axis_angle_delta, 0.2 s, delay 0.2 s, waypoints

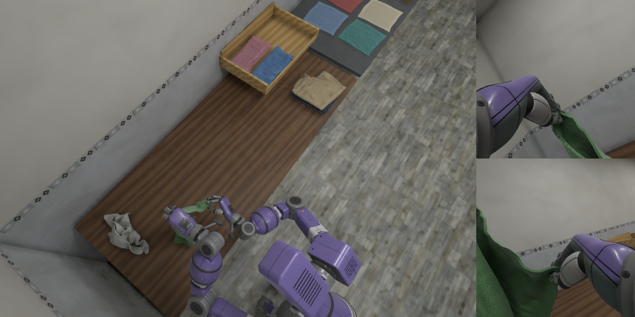R 623 -60 290, 86 38 -34, 51 -66 55, 0, tips 13 38 124, 22 48 125, 3 50 126, -13 47 122. L 665 79 491, 74 5 -67, -67 -5 -74, 0, tips 13 -39 125, 22 -49 125, 6 -49 126, -12 -46 122. Base. Camera 312 140 1583, 24 -33 -91, -79 -62 2

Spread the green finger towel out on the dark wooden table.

right position: 1.1 -2.3 3.7; rotation: -0.87 0.07 0.48 12.4; thumb: 0.6 3.1 -1.5; index: -0.4 -1.9 -1.0; middle: 0.2 -1.0 -0.6
left position: 0.6 1.5 -0.1; rotation: 0.00 0.17 -0.98 5.7; gripper: 0.0; thumb: 0.6 -3.5 -1.7; index: -0.2 1.8 -0.9; middle: -0.1 1.1 -0.6; ring: 0.0 -0.1 0.0
base: 0.0 0.0 0.0
